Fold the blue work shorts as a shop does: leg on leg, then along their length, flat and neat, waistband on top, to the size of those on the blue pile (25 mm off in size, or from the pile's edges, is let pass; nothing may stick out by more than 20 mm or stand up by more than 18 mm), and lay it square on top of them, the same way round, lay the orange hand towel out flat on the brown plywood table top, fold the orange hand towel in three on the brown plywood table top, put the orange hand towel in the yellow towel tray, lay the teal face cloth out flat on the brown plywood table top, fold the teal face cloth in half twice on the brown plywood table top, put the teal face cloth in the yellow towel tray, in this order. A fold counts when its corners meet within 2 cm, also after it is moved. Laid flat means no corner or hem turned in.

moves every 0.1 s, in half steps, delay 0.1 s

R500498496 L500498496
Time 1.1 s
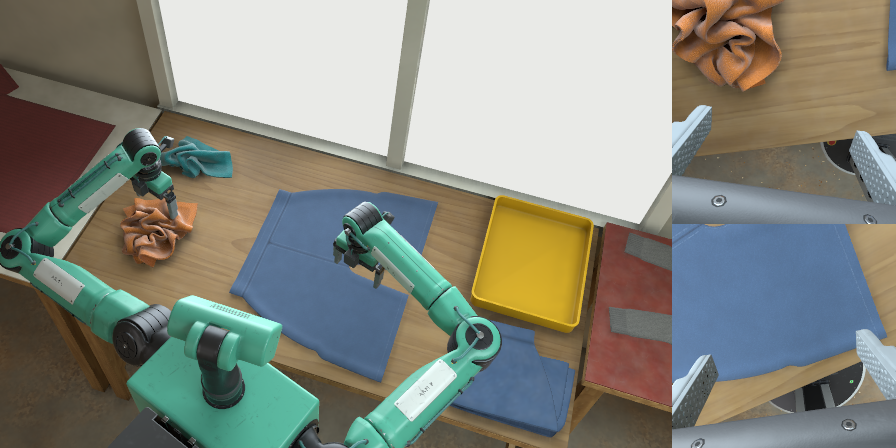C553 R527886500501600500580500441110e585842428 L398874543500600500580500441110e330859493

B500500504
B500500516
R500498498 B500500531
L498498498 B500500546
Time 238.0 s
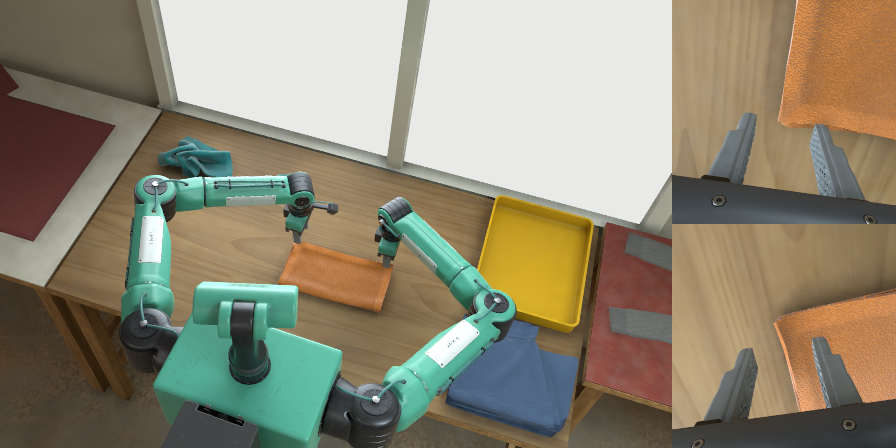C553 R551926538501600503468504405044e602865457 L490926556501600504468504405044e400855531

R488522484496494502500 L499522474494494502500
R490524486496494502500 L499524480496496502500
R492528488 L500526486
R494528492498500500500 L498528490498498500500
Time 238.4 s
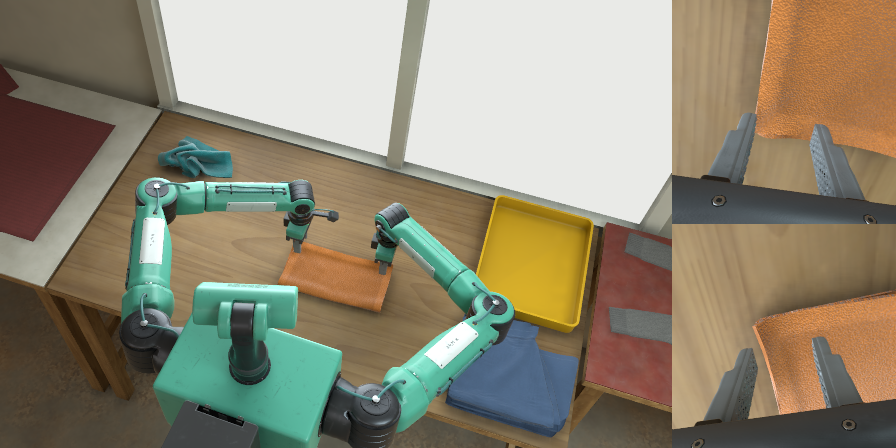C553 R549931535500600501472501404044e601868457 L490931552499600500471500404044e401858530

R498524496 L498526494
R498520498 L498522496
R498514498 L500514498
R498508498 L500508498
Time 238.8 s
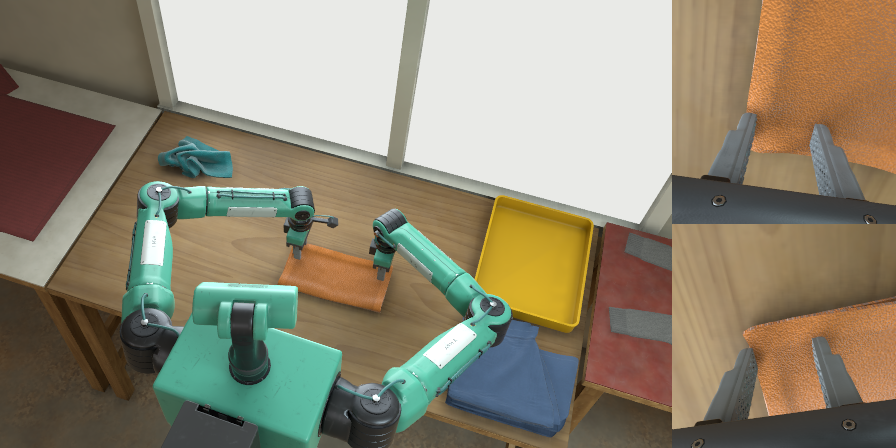C553 R548936534500600500471500404044e601870457 L489937551500600499472499404044e401861530

hold
R500502496 L498500498
hold
hold
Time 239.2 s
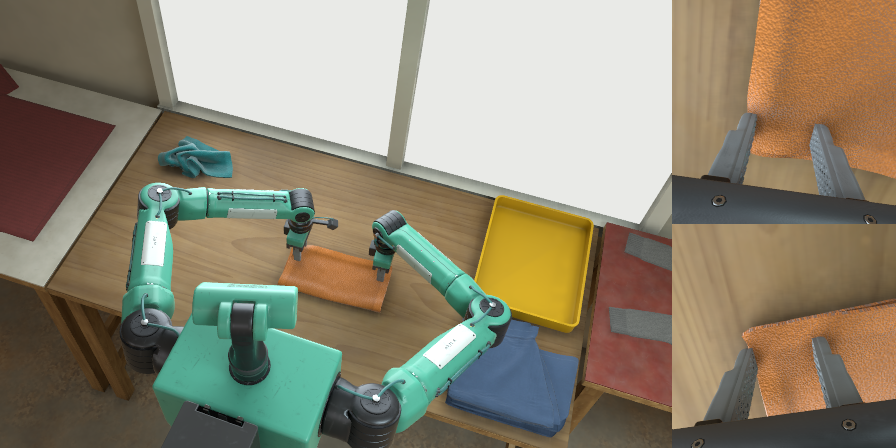C553 R548937534500600500471500404044e601870457 L489937551500600499472499404044e401861530

hold
L500502498
R500504498 L500504498
L500506498
L500506500
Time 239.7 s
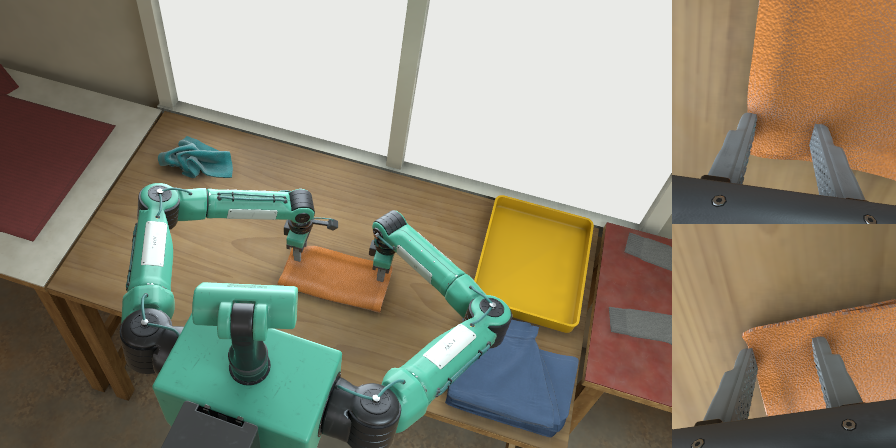C553 R548937534500600501471500404044e601870457 L489938551500600499472499404043e402862530

hold
R500506498 L500504498
hold
R498504496
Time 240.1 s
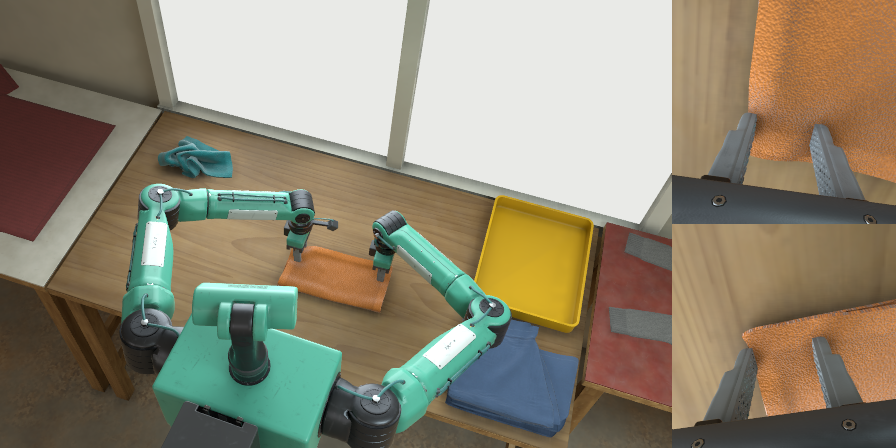C553 R548937535500600501471501404044e601870457 L489939551499600499472499404043e402862530

R498504496498498500497
R500504496498500500496
hold
R500504498500500500504
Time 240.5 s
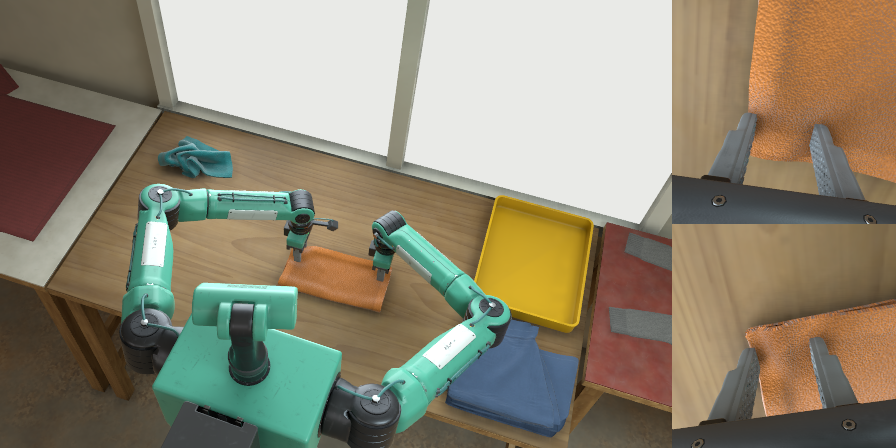C553 R548937534500600500471500404040e601870457 L489939551499600499472499404043e402862530

hold
hold
R502504498498500500500
hold
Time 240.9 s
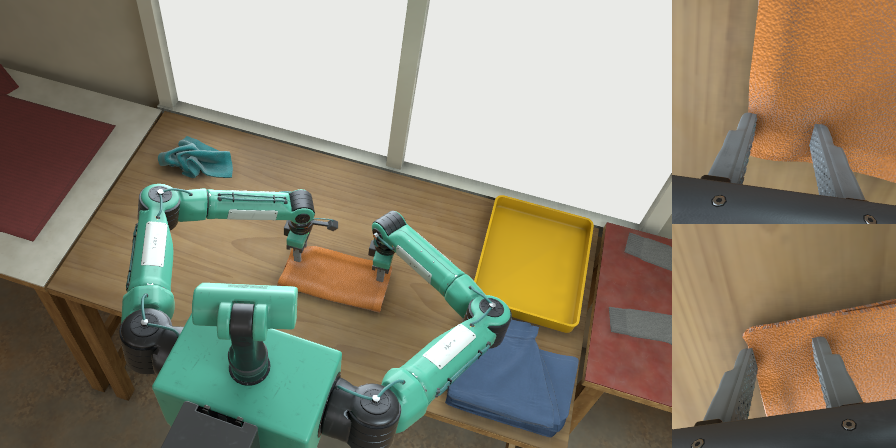C553 R548937534500600501472501404044e601870457 L489939551499600499472499404043e402862530

R500504496498500500497
R500504496498500500509
R500506496 L498504498
L500506500
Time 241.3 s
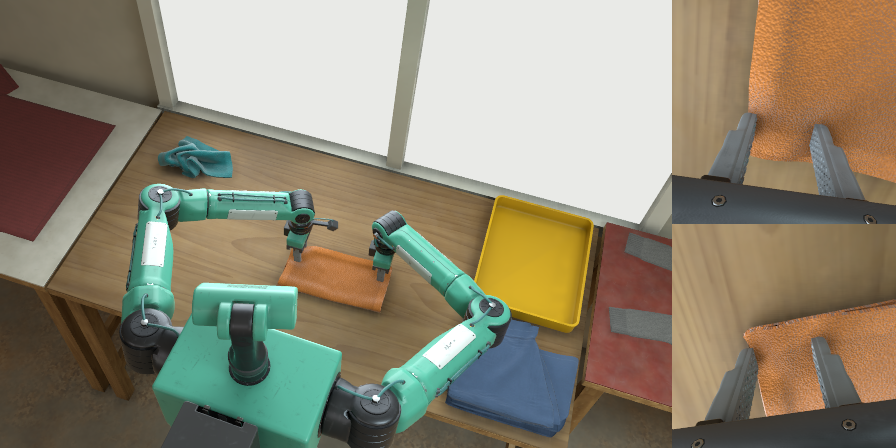C553 R548937534500600501472501404044e601870457 L489939551500600499472499404043e402862530

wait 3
L500506498
hold
R500506498498500500496 L498506498500500500496
R500506496
R498506494498500500495 L498506496502500500492
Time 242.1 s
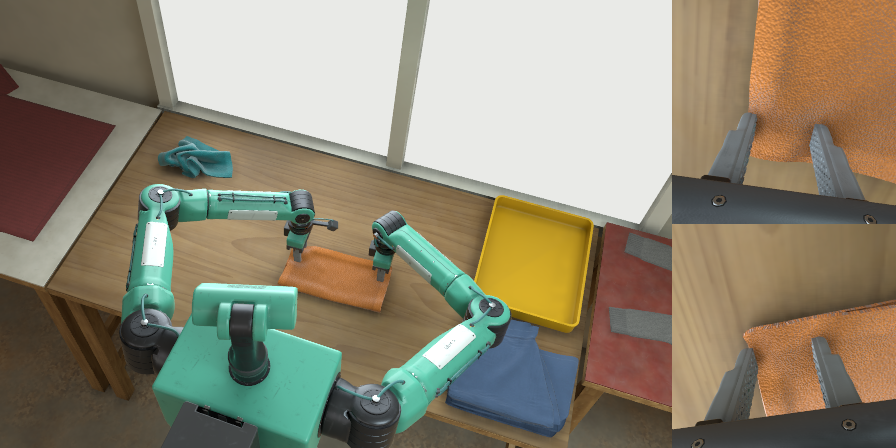C553 R548937534500600500472500404039e601870457 L489939551499600499472499404040e402862530

R498506494 L498506494
R498502494500500500496 L498506494500500500496
R498502492 L498506492
R498504492500500500495 L498506492500500500495
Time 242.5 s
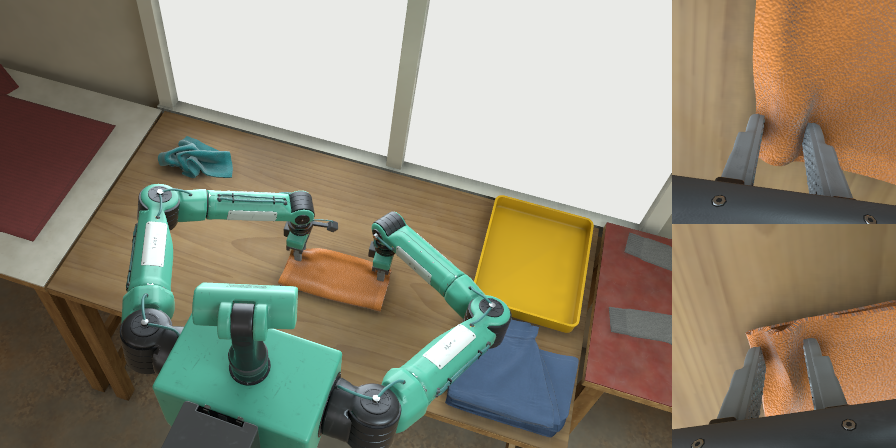C553 R548938533500600500472500404031e601871457 L489939550499600500472500404031e401862530

L496506492
R498504494500500500495 L496506492500500500495
R498506492
R498506492500500500495 L498508492500500500495
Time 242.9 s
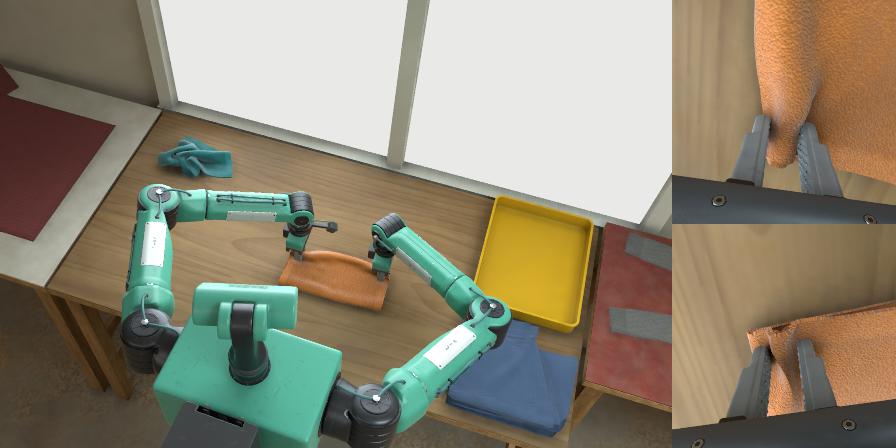C553 R548938533500600500472500404022e601871457 L489939549500600500472500404022e401862530

R498506492 L498506492
R500506492500500500495 L496506492498500500493
R500506492 L496508490
R498506492498500500493 L496508490500500500492
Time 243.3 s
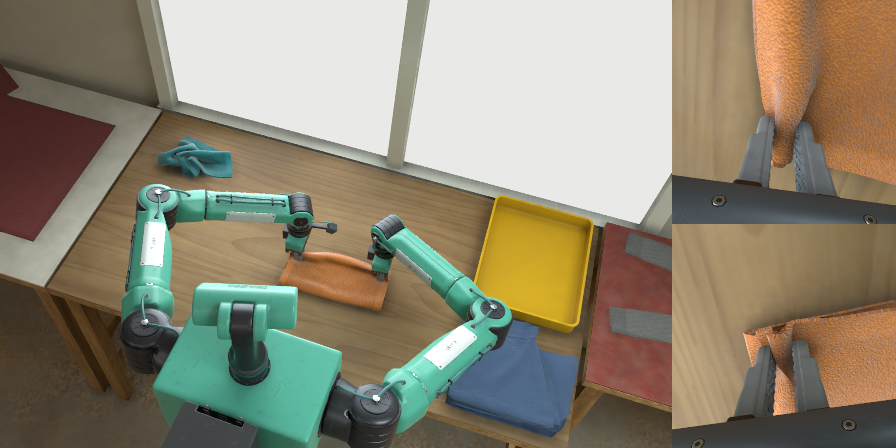C553 R547938532500600501472501404014e602871456 L489939548500600500472500404016e400863530

R498506490498500500493 L496506490500500502492
R498506488500500500495 L496506490500500502493
R500506490500500500495 L498506490498500500493
R500508492498500500495 L498506494498500500493
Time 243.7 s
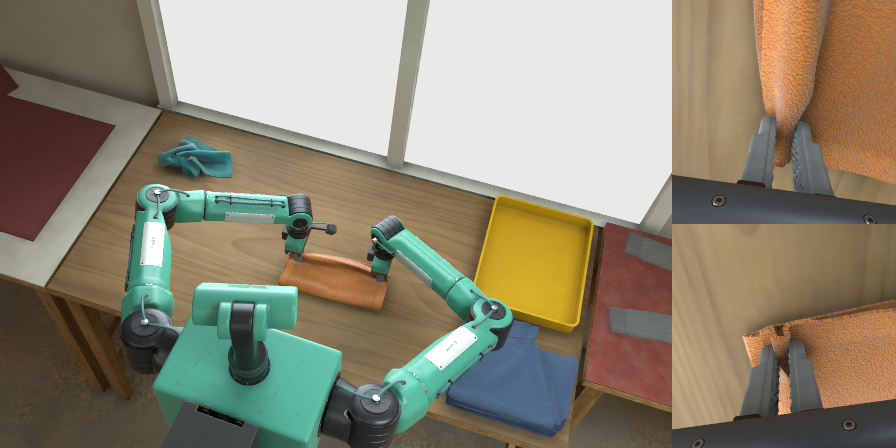C553 R547938531500600501472501404009e602871455 L488939547500600500472500404014e399863530

R500508496498500500495 L498508496
hold
hold
R500506498500500500510
R502506500502500498512
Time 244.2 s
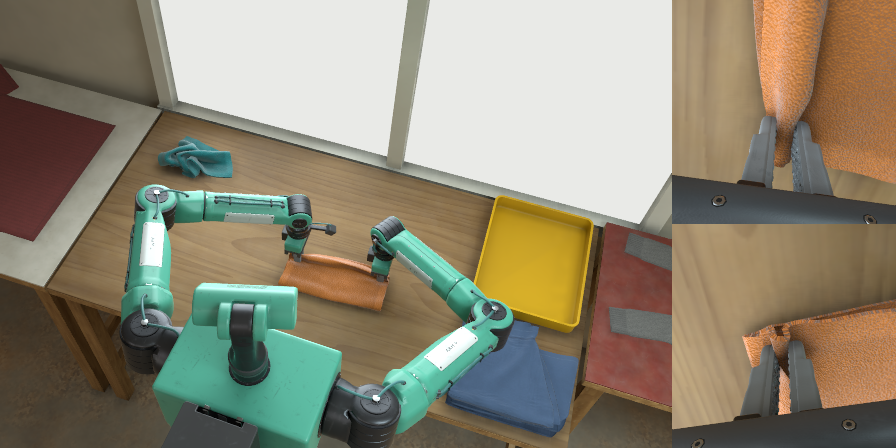C553 R547938531500600501472500404009e602871455 L488939547500600500472500404013e400863530

R502506504504500498500
R502504504506500498507
R502504506506500498500
R502504504506500498506
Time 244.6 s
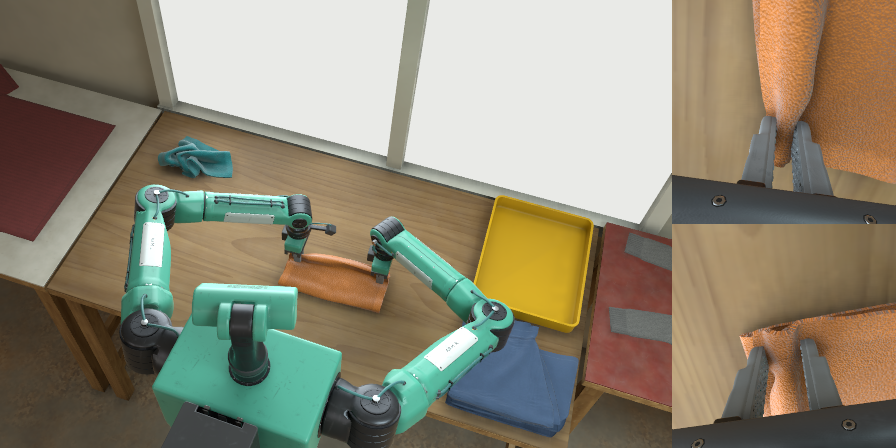C553 R547938532501600504472504404027e602871455 L488939547500600500472500404013e400863530

R504504506506500498500
R504504504506500498506
R504504506
R502504506504500498506
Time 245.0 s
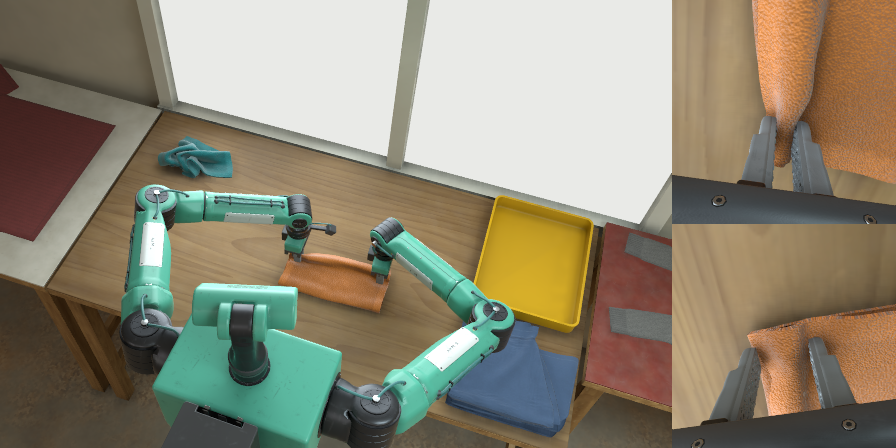C553 R548938533502600507472508404039e603871455 L488939547500600500472500404013e400863530

R502502508
R502504506504500498506
R504504506
R502504506502502500506
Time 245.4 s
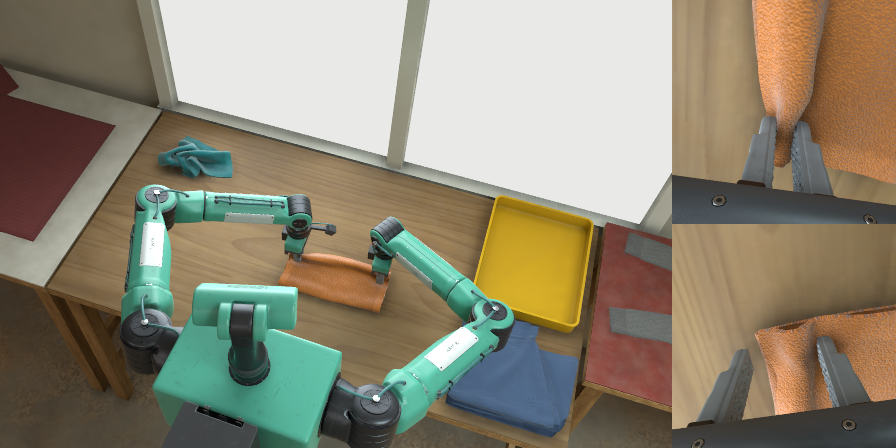C553 R548938534503600509472509404052e602871455 L488939547500600500472500404013e400863530

R504504508
R502504506500500500506
R502504506498500500500
R502506506494500500500
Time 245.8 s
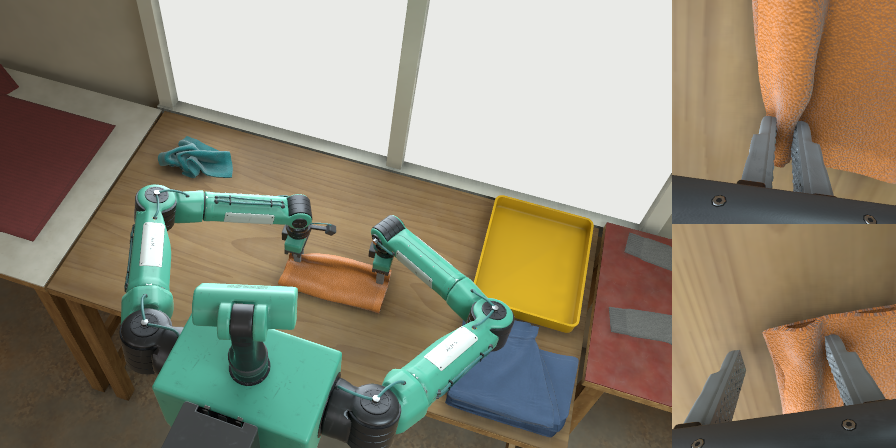C553 R549938536502600508472508405064e602871456 L488939547500600500472500404013e400863530

R502508506490500502500
R502508502486500504500
R500510500484500504500
R500510500484500504500
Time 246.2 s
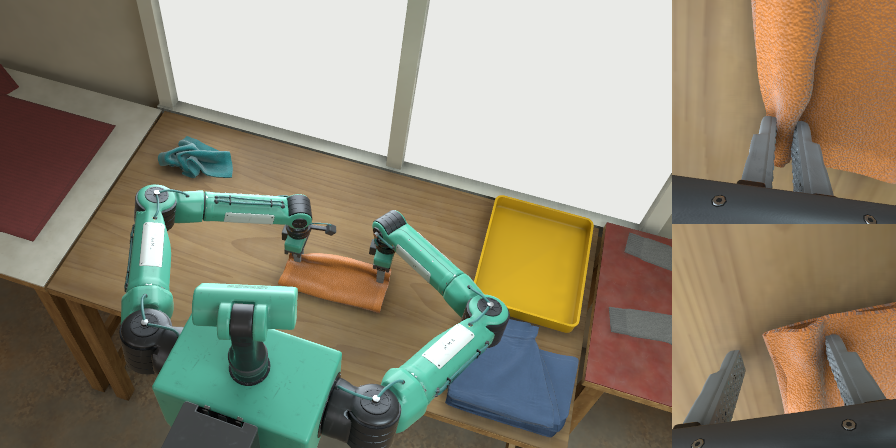C553 R549939536500600499471499404064e598871459 L488939547500600500472500404013e400863530

R500508500488500504500
hold
R500504500500500500500
hold
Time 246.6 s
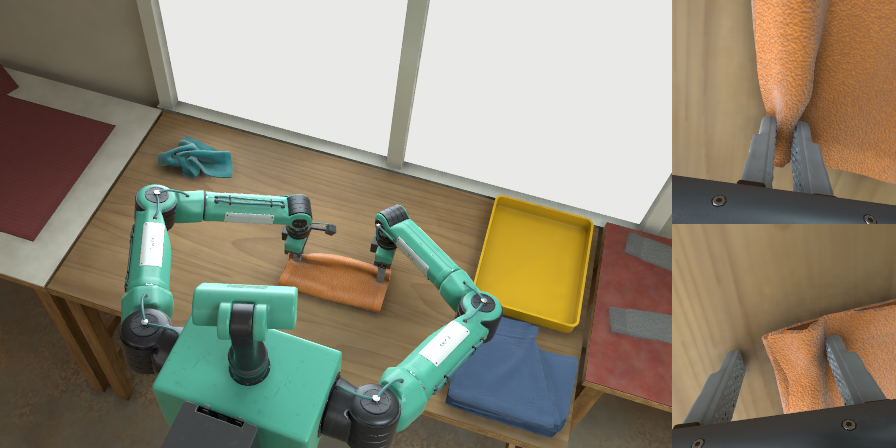C553 R549939537497600491472490405065e596872461 L488939547500600500472500404013e400863530

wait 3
R500504498502500500494
R500504496
R500504494502500498493
R498504492
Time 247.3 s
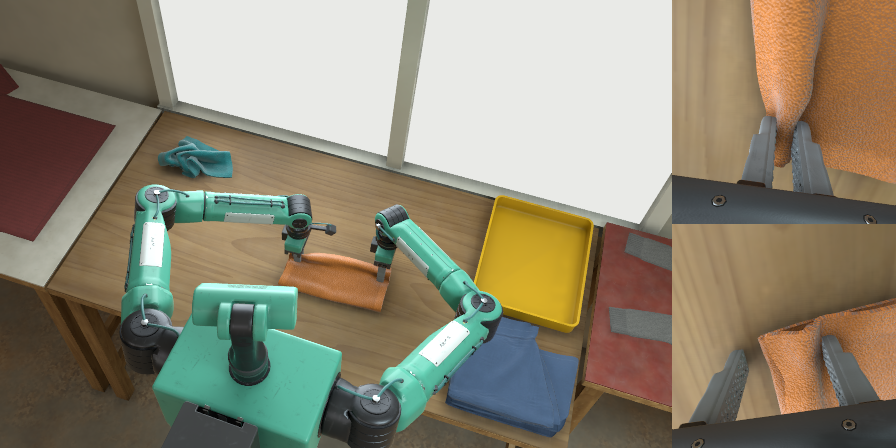C553 R549939536497600491472490405053e597872461 L488939547500600500472500404013e400863530

R498504492500500500494
R498504490
R500504490502500500494
R498504490
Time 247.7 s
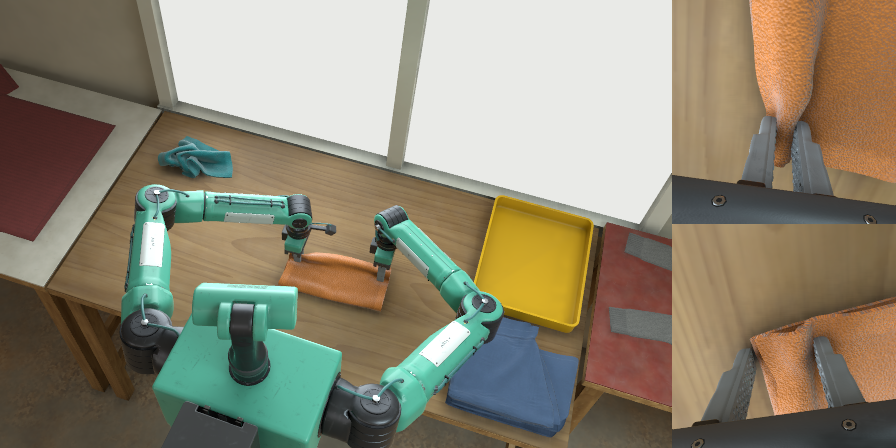C553 R548939535497599490472490405041e597872460 L488939547500600500472500404013e400863530

R498504492500500498495
R498504490
R498504490500500500494
R498504490
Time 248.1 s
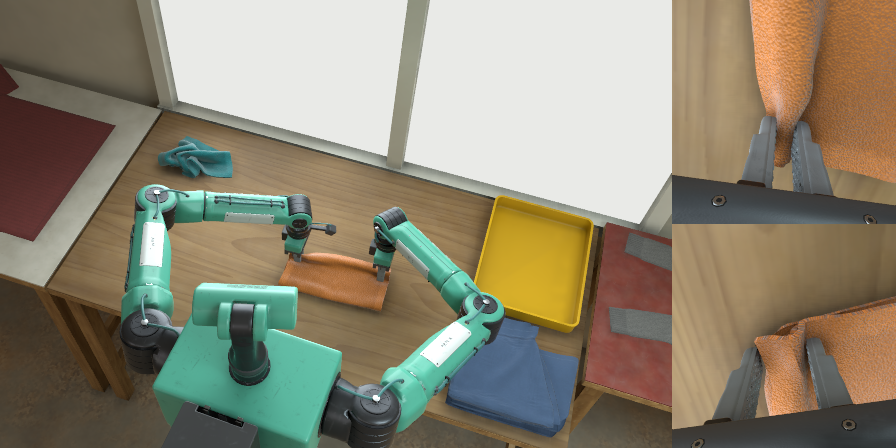C553 R548939534498600490472490404030e598872460 L488939547500600500472500404013e400863530

R498504492500500500494
R498504490
R498504490500500500494
R498504490
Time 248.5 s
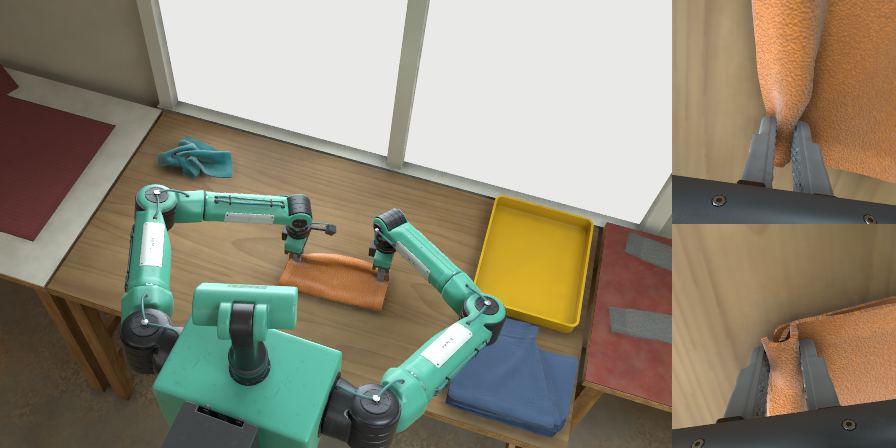C553 R547939532498600491472490404020e599872459 L488939547500600500472500404013e400863530

R498504490500500500493
R498504490
R498504490500500500492
R498504488500500500492
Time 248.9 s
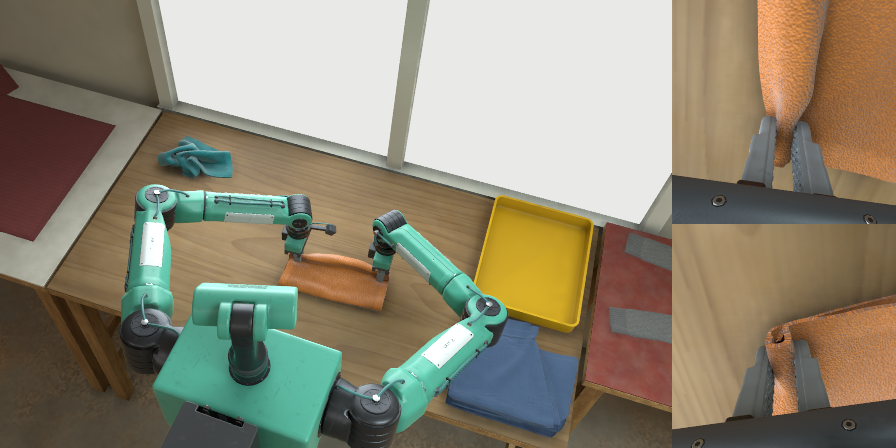C553 R547939531497600491472490404013e599872458 L488939547500600500472500404013e400863530

R498504488500500500493
R500504492500500500493
R500504496500500500494
hold
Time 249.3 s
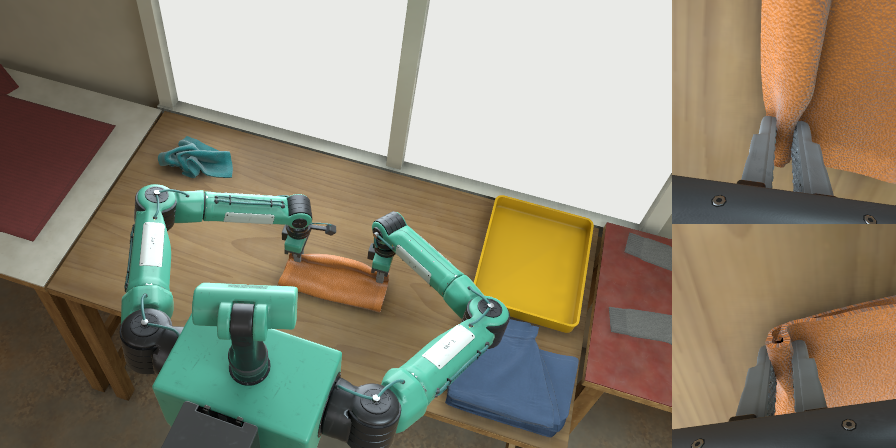C553 R547939530497600491472491404013e600872458 L488939547500600500472500404013e400863530

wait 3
R500500494502500498500 L498502494
R500494492504500498500 L496494492
R498482488508502496500 L496482490500502502500
R496468486512502496500 L494468486
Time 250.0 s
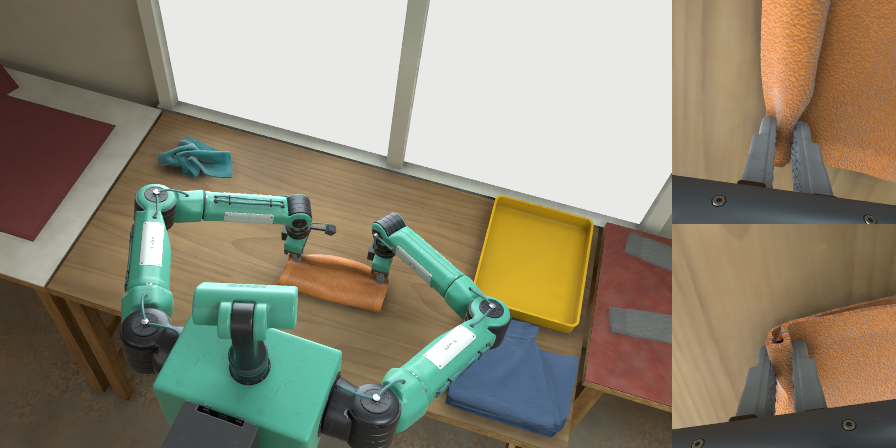C553 R546937529499600494471494404013e602871456 L488937546500600499471499404013e399862530

R493452480510500496500 L493452480502502500500
R493440476506500498500 L491440478
R493436478 L491434478
R495436480 L493436478e490468500
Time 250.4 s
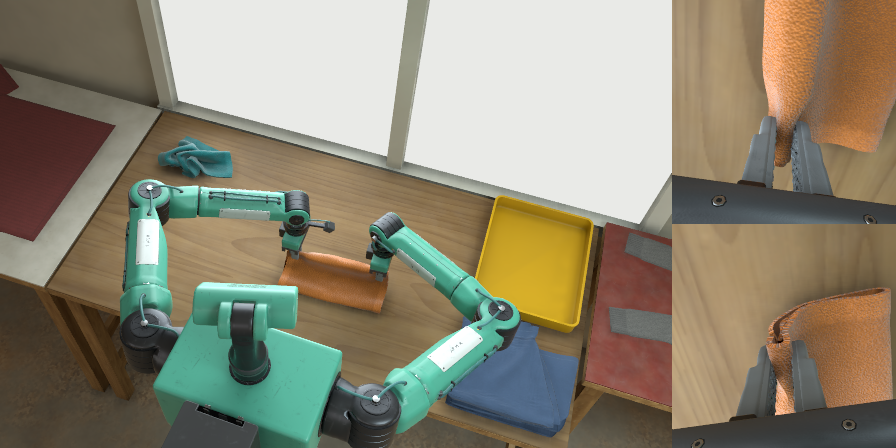C553 R545926525500600500471500404012e605866453 L487926542500600500471500404013e396857530

R495434482 L495438480e496464502
R498436486500498500500e506474498 L498436484
R500446488e504472500 L498444486e500476502
R500452494e502476500 L500452490500498500500
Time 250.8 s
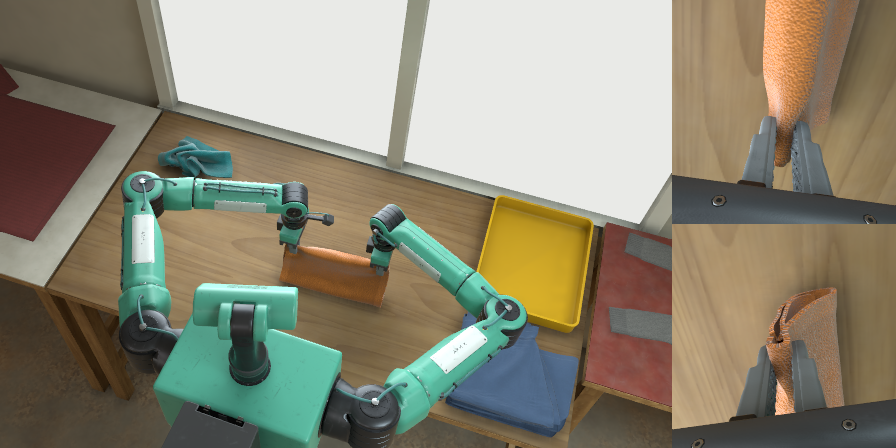C553 R545912522500600500471500404012e607859452 L486912539500600500471500404013e394848530

R500474492e500490502 L498476492
R500480498e498490504 L500480498
Re498500502
hold
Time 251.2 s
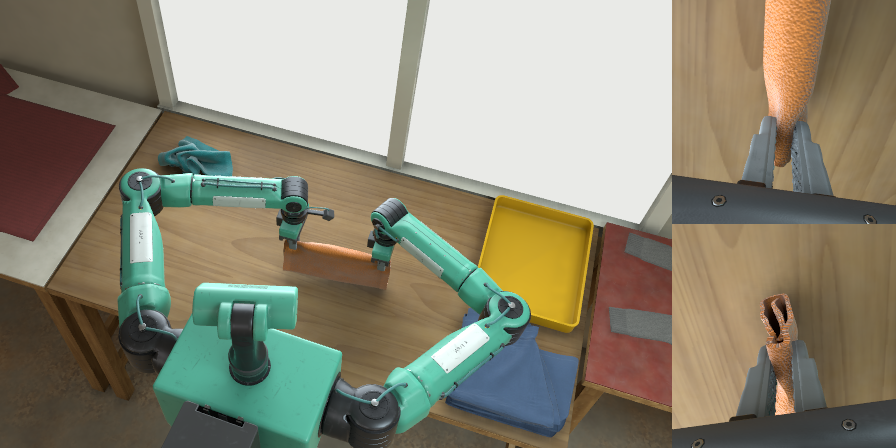C553 R545908522500600499471499404012e608857452 L486909538500600500472500404013e394847530

hold
hold
hold
hold
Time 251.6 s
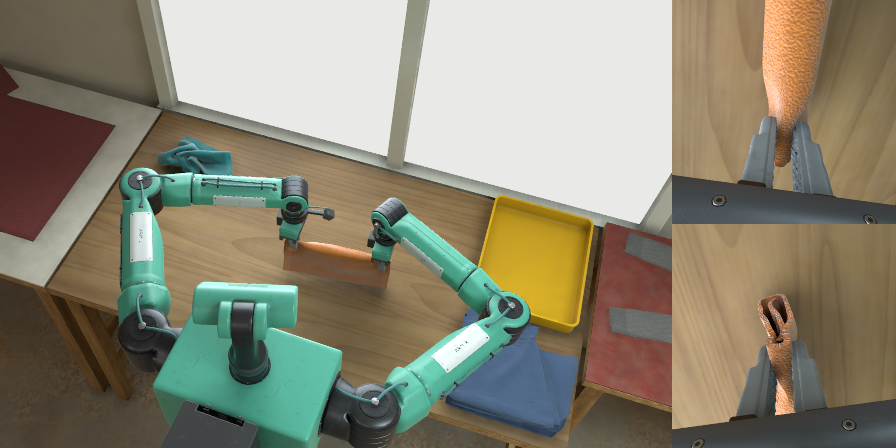C553 R545909522500600499471499404012e607858452 L486909538500600500472500404013e394847530

hold
hold
hold
hold
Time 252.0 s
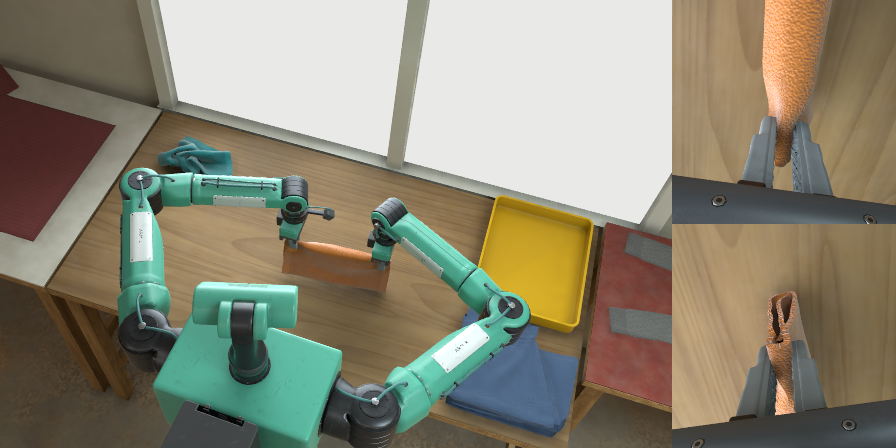C553 R545909522500600499471499404012e607858452 L486909538500600500472500404013e394847530

hold
hold
hold
hold
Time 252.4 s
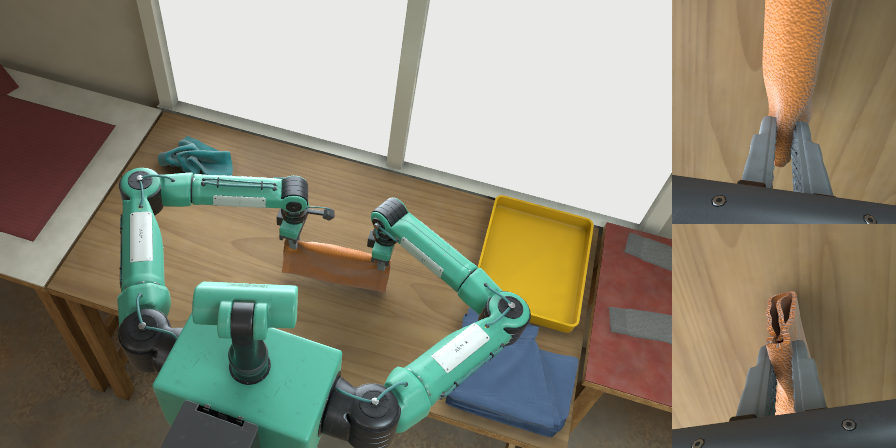C553 R545909522500600499471499404012e607858452 L486909538500600500472500404013e394847530

hold
hold
hold
hold
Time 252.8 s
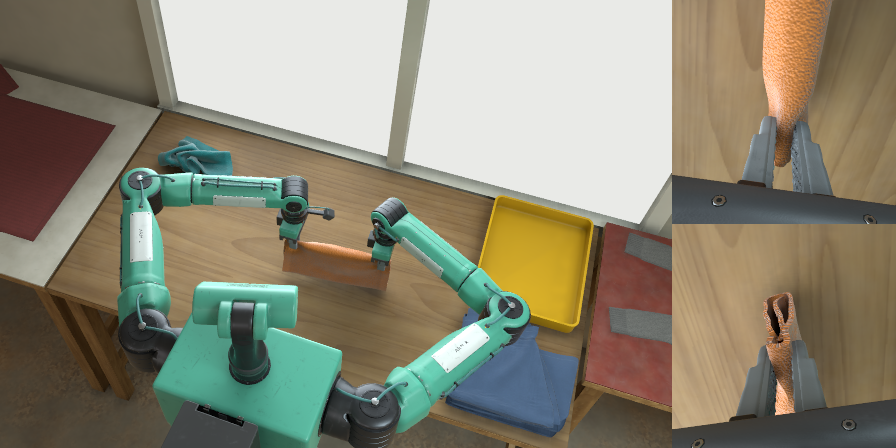C553 R545909522500600499471499404012e607858452 L486909538500600500472500404013e394847530

hold
hold
hold
hold
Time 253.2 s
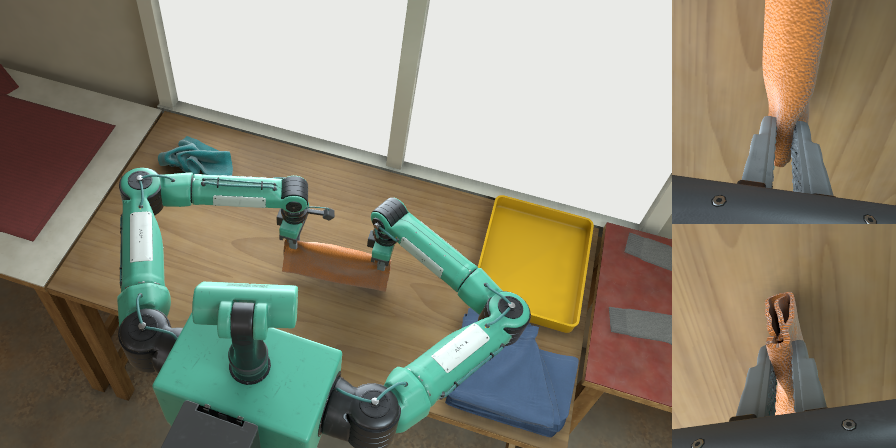C553 R545909522500600499471499404012e607858452 L486909538500600500472500404013e394847530

hold
hold
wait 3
R502492500502496500500 L502492496500498500500
R506484504502494500500 L504484494500494500500
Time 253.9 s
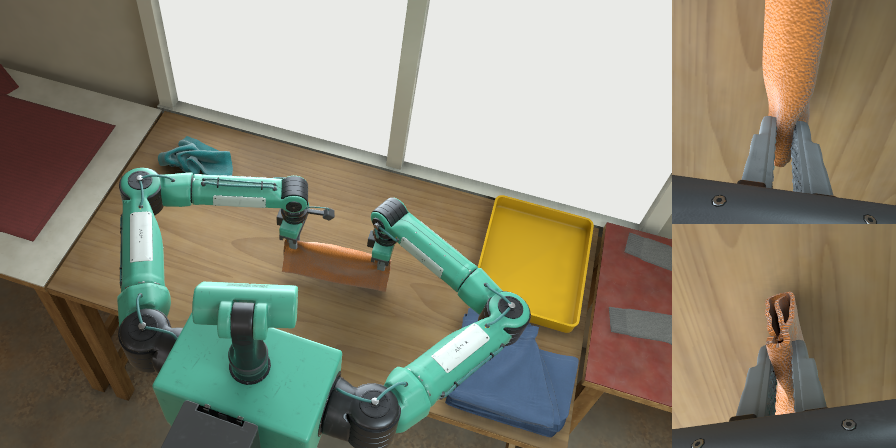C553 R545909522500600499471499404012e608857452 L486909538500600500472500404013e394847530

R514470510500490500500 L508470490502490500500
R520460515500484500500 L514460486502486500500
R527450523502478500500 L519450481500480500500
R533446529502474500500 L525446477500474500500
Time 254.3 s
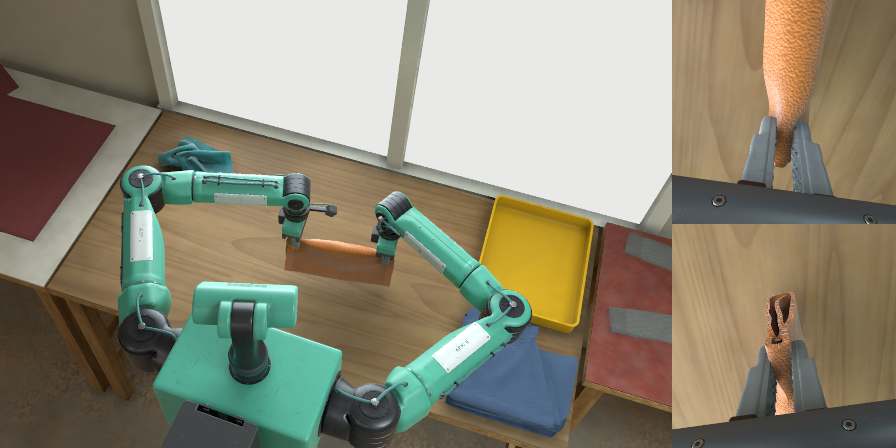C553 R548902524500600500480500402012e608854452 L489902536500600500480500402013e397843530

R537456531502472500500 L531456475500472500500
R537474531502472500500 L535474475500472500500
R539484531500472498500 L539484475500472500500
R541488531500472498500 L541488473500472500500
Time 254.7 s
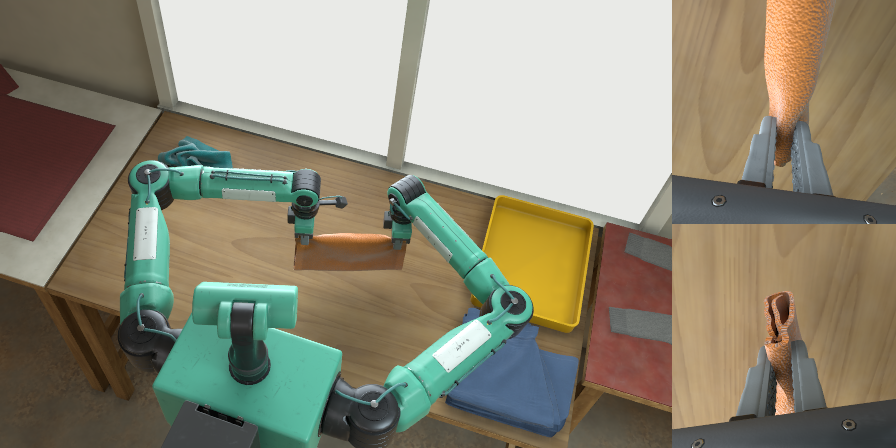C553 R556895532500600501500501400012e607850453 L496895531500600500500500400013e404840531

R541490529502472500500 L543490471500474500500
R541490529502472500500 L545490471500472498500e552488499
R541490529500472500500 L549490471502472498500
R539490529500472500500 L549492473502472500500
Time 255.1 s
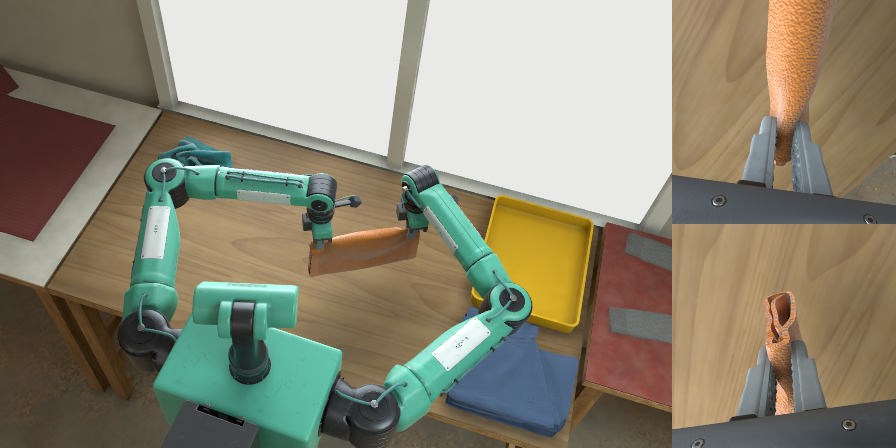C553 R565893538500600501521501402012e606850455 L506893526500600500520500402013e414838531

R537492529502472500500 L551494473500472500500
R535494529502472498500 L553494472500472500500
R533496527500472498500 L553494470500472500500
R529496525500472498500 L553496472500472498500
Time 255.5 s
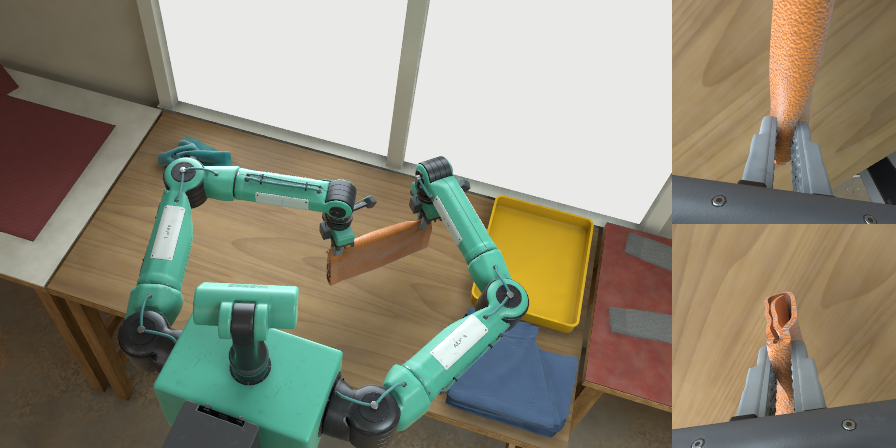C553 R573892545500600501540501408012e604848457 L517892520499600500540500408013e427837529

R525496523500472500500 L551498477500474498500
R521496521500470500500 L551498477500474498500e558494486
R519498521500472498500 L553498476500472498500
R517498520500472496500 L553496478500472498500
